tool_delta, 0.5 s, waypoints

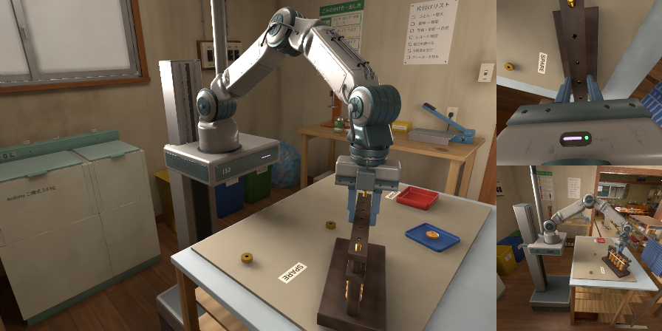R 219 308 537, 0 100 0, 92 0 -38, 29. Base. Camera 489, -1 33 94, 100 4 0

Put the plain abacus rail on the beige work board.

R505483470500500500481 B500500500
